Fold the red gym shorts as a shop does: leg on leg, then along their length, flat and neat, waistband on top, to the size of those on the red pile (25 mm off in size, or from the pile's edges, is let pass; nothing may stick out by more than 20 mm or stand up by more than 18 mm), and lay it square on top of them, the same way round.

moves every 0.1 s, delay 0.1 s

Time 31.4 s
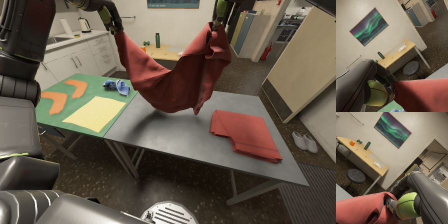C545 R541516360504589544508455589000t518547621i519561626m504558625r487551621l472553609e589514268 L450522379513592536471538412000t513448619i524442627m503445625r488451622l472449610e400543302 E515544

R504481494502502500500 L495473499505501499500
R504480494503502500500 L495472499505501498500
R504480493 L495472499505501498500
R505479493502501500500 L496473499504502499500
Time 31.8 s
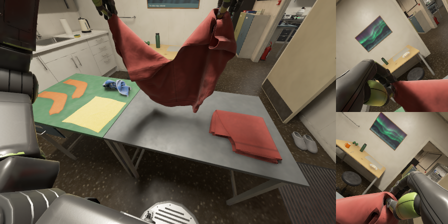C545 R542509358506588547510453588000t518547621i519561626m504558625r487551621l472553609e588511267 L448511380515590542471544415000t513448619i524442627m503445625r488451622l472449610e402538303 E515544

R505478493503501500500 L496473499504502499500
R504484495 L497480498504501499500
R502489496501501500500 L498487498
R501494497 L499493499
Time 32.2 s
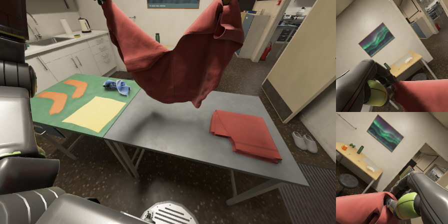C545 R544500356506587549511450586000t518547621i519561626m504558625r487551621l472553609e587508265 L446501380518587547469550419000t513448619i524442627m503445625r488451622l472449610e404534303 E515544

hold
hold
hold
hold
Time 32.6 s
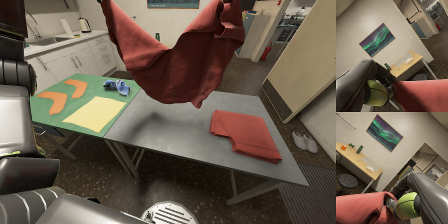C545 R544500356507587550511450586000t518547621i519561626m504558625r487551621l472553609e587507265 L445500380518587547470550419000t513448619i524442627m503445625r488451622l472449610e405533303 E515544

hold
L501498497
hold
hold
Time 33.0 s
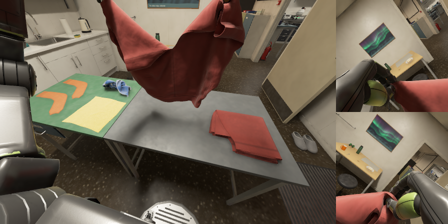C545 R544500356507587550511450586000t518547621i519561626m504558625r487551621l472553609e587508265 L445500380517587547470550419000t513448619i524442627m503445625r488451622l472449610e405533303 E515544

hold
hold
hold
hold
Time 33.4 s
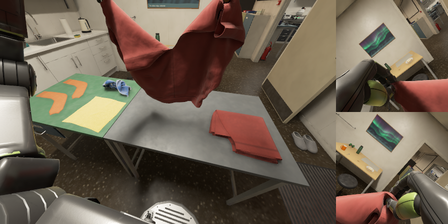C545 R544500356507587550511450586000t518547621i519561626m504558625r487551621l472553609e587508265 L445500380517587547470550419000t513448619i524442627m503445625r488451622l472449610e405533303 E515544

hold
hold
hold
hold
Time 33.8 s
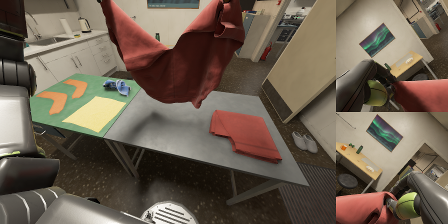C545 R544500356507587550511450586000t518547621i519561626m504558625r487551621l472553609e587508265 L445500380517587547470550419000t513448619i524442627m503445625r488451622l472449610e405533303 E515544

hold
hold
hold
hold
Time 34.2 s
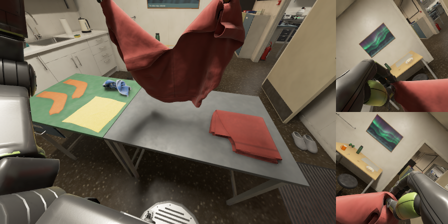C545 R544500356507587550511450586000t518547621i519561626m504558625r487551621l472553609e587508265 L445500380517587547470550419000t513448619i524442627m503445625r488451622l472449610e405533303 E515544

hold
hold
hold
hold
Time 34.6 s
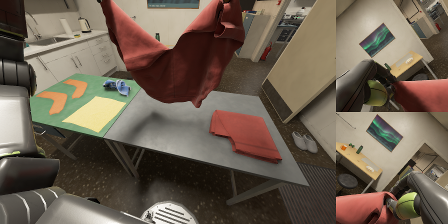C545 R544500356507587550511450586000t518547621i519561626m504558625r487551621l472553609e587508265 L445500380517587547470550419000t513448619i524442627m503445625r488451622l472449610e405533303 E515544

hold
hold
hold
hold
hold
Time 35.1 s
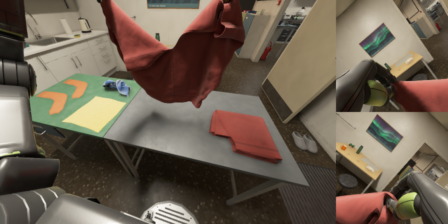C545 R544500356507587550511450586000t518547621i519561626m504558625r487551621l472553609e587508265 L445500380517587547470550419000t513448619i524442627m503445625r488451622l472449610e405533303 E515544

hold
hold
R503498503501500500500 L503499504501500499500
R505499509502500500500 L505499512502500499500
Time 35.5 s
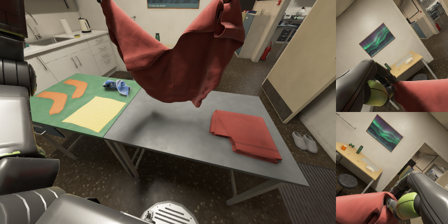C545 R544500356507587550511450586000t518547621i519561626m504558625r487551621l472553609e587508265 L445500380517587547470550419000t513448619i524442627m503445625r488451622l472449610e405533303 E515544

R507500516503500500500 L507499520503500499500
R509500522504500500500 L509499525504500499500
R509500523505500499500 L509499527504500499500
R509500522505500499500 L509499527505500498500
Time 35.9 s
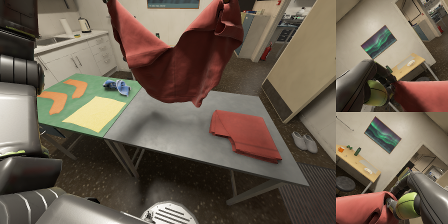C545 R547500364507585553511447584000t518547621i519561626m504558625r487551621l472553609e585509267 L448500389519584550470554421000t513448619i524442627m503445625r488451622l472449610e409533306 E515544

R509500522506499500500 L508500526506500498500
R509502522506500500500 L508502525506500498500e511500506
R510508521 L508507523
R510514519501500500500 L507513521
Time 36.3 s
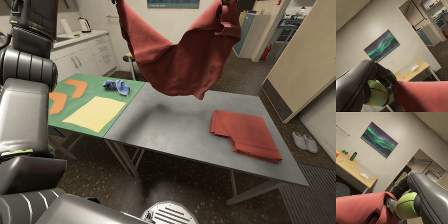C545 R550501374507580559510440580000t518547621i519561626m504558625r487551621l472553609e583513271 L452501401521580556472560425000t513448619i524442627m503445625r488451622l472449610e415532309 E515544

R508521513 L505521515499500500500
R505525506499500500500 L504525507498500501500
R503526497496500501500 L500525497496500502500
R500525489493500501500 L498524489494500502500
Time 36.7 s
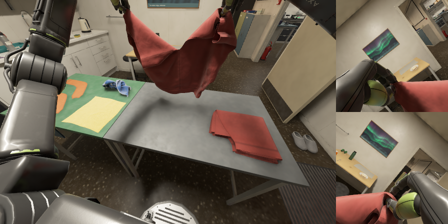C545 R553510381508581559510441580000t518547621i519561626m504558625r487551621l472553609e584518273 L454510409521581555472559424000t513448619i524442627m503445625r488451622l472449610e417536311 E515544

R498523483493500501500 L497523483494500502500
R497522481494500501500 L497522480495500502500
R498522480495500501500 L496522480495500502500
R498521479495500501500 L496521480495500502500
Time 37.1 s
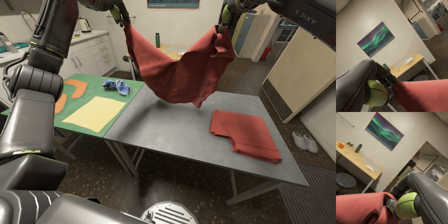C545 R552522375506586551511449585000t518547621i519561626m504558625r487551621l472553609e590520272 L452522403518586548470552420000t513448619i524442627m503445625r488451622l472449610e410543309 E515544

R497521479495500500500 L496521479496500501500
R496520479496500500500 L496520478496500501500
R496520478496500501500 L495520478496501501500
R496520478496500501500 L496519479496501501500e484507489
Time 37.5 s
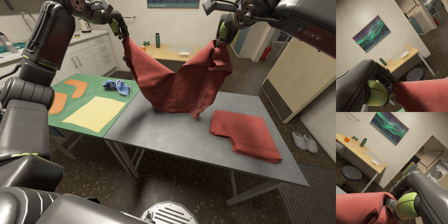C545 R550532367506589545511455588000t518547621i519561626m504558625r487551621l472553609e596523269 L450532394516589543469546416000t513448619i524441627m503445625r488451622l472449610e402549305 E515544

R497520479496500500500 L496519479496500502500e483506486
R497521479496500500500 L496520478496500502500
R496521478495500501500 L496520478496500501500
R496519478495500501500 L496519479496500501500
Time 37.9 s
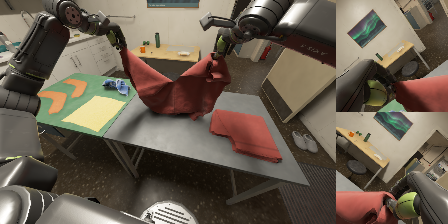C545 R548541358505592540511460591000t518547621i519561626m504558625r487551621l472553609e600525267 L447541385514592538468540414000t513448619i524441627m503445625r488451622l472449610e394552299 E515544

R496520479495500501500 L495520479495501502500
R496521479496500500500 L495520479495501502500
R496521479496500500500 L496521479496500501500
R495521479495500501500 L496521479496500501500
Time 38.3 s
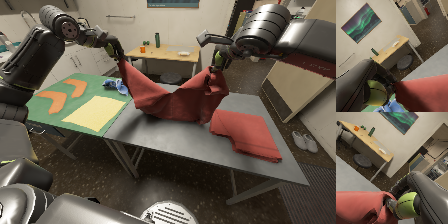C545 R546551349504594534512466593000t518547621i519561626m504558625r487551621l472553609e603527266 L445551376512594531467534412000t513448619i524441627m503445625r488451622l472449610e387555292 E515544

R495521479495500501500 L496520479495500502500
R496520479496500501500 L496520480496500502500
R496520479496500501500 L496521480496500501500
R496521479495500500500 L496520479496500501500
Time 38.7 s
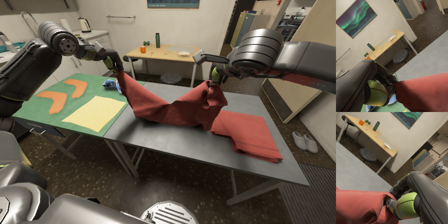C545 R544560340503596528512472595000t518547621i519561626m504558625r487551621l472553609e606529265 L442561368509596526467528410000t513448619i524441627m503445625r488451622l472449610e382556285 E515544

R496521480495500500500 L496520479496501502500
R496521480496500501500 L496521479496501502500
R496521479496500501500 L496520480496500501500
R495521479495500500500 L495520479496500501500
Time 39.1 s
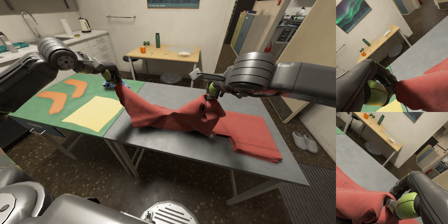C545 R541570331502598521513479597000t518547621i519561626m504558625r487551621l472553609e607532265 L440571359507598520466522409000t513448619i524441627m503445625r488451622l472449610e377557277 E515544

R495520479495500500500 L495520479495500502500
R495520479495500501500 L495520479495500502500
R496521479495500501500 L496520479496500501500
R496520480495500500500 L496519480496500501500
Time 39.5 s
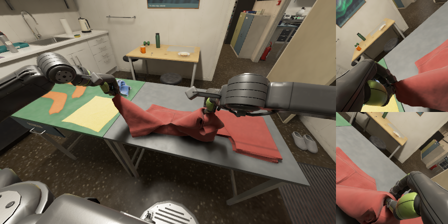C545 R539580322502599514513486598000t518547621i519561626m504558625r487551621l472553609e608535266 L437580350505599514465514407000t513448619i524441627m503445625r488451622l472449610e373555269 E515544

R497514484 L497514484496500501500
R498508490498499500500 L498508490498500501500
R500503495 L500503495
hold
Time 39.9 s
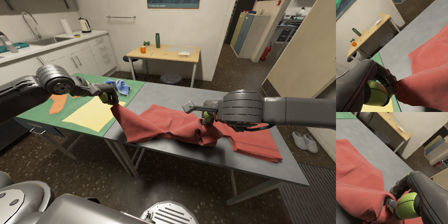C545 R537587315502600509512491599000t518547621i519561626m504558625r487551621l472553609e608538267 L436587343504600509465510407000t513448619i524441627m503445625r488451622l472449610e371553263 E515544

hold
hold
R500499499
hold
L500499500
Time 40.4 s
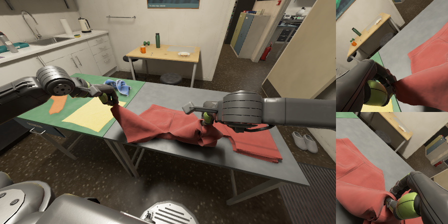C545 R537587315501600509512491599000t518547621i519561626m504558625r487551621l472553609e608538267 L436588343504600509465510407000t513448619i524441627m503445625r488451622l472449610e371553263 E515544

hold
hold
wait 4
R500504497 L500503496499500501500
R499510494499501501500 L499510493498500501500
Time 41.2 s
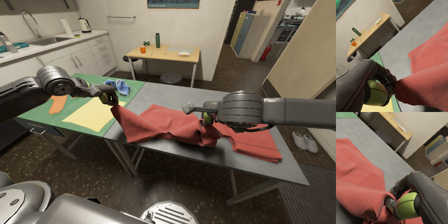C545 R537587315501600509512491599000t518547621i519561626m504558625r487551621l472553609e608538267 L436588343504600509465510407000t513448619i524441627m503445625r488451622l472449610e371553263 E515544

R497516492498501501500 L499517491498500501500
R496519491498500501500 L498521490498500501500
R496521490497500500500 L498523489497500501500
R496522490497500500500 L498523489497501501500
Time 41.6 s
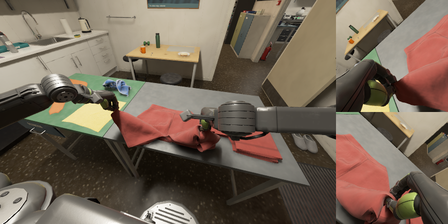C545 R535593313501600507513493599000t518547621i519561626m504558625r487551621l472553609e607541268 L435594340502600506465507406000t513448619i524441627m503445625r488451622l472449610e371552260 E515544

R497522491497500501500 L498524490497501501500
R498521493497500501500 L498524492497500501500
R499520494497500501500 L499525493497500501500
R499519495 L499525495
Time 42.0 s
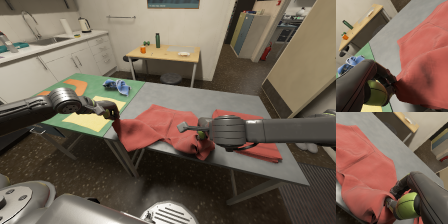C545 R534604308500600501513499599000t518547621i519561626m504557625r487551621l472553609e606547271 L433606336500600501465501406000t513448619i524441627m503445625r488451622l472449610e370552258 E515544

R499519496 L497525497
R500517497 L495524498
R500512498 L495517499
R500506498 L497509499
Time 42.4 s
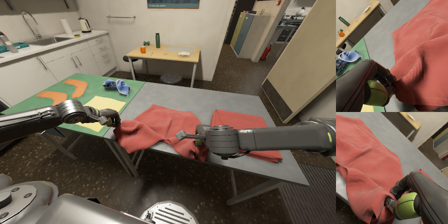C545 R533613307499600500513500599000t518547621i519561626m504557625r487551621l472553609e605552272 L432618334500600500464500407000t513448619i524441627m503445625r488451622l472449610e370552259 E515544

R501502498 L499504499
hold
hold
hold
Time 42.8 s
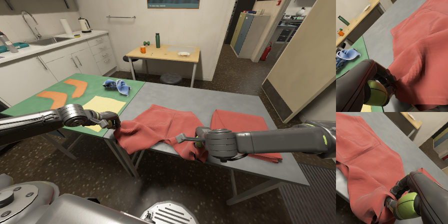C545 R533615307499600500513500599000t518547621i519561626m504557625r487551621l472553609e605553272 L431621335500600500465500406000t513448619i524441627m503445625r488451622l472449610e370552259 E515544

hold
hold
R500499501
hold
hold
L500499499
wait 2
Rt502528483i500474489m500489495r500501500l500501500 Lt506476485i495525488m501511494r500499500l500499500
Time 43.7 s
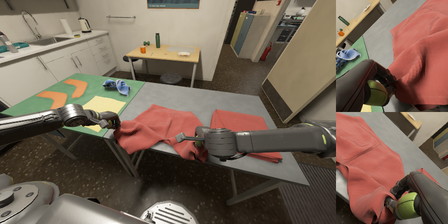C545 R533615307499600500513500599000t518547621i519561626m504557625r487551621l472553609e605553272 L430621335500600500465500406000t513448619i524441627m503445625r488451622l472449610e370552259 E515544

Rt500512494i501487495m500499498r500510501l498509502 Lt504492495i496512494m501500497r499490501l498491501
Rt497484503i501507499m500513500r500521501l499521501 Lt502521505i498492499m501486500r499477501l498480501
Rt495468504i498518499m501520500r500524500l500521501 Lt502537505i499483499m501481500r500474500l500473500
Rt496465503i499520499m500518500r501516499l501519499 Lt503542506i498479499m500482501r501483499
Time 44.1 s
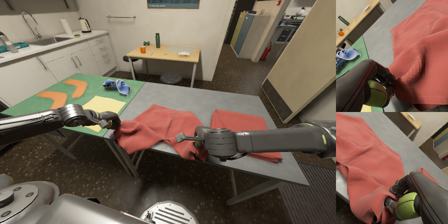C545 R533615307499600500513500599007t517541622i521563625m504564625r487565622l471567611e605553272 L430621335500600500465500406003t514455621i522438626m504438624r487436623l470435611e370552259 E515544

Rt498477501i500514500m500512500r501511499l501510499 Lt501525501i498484499m500485500r501489499
Rt500493500i500504500l501506499 Lt500508500i499494500m500492500l501495499
Rr500503500l501503499 Lm500497500
Ri500499500 Lt499498500
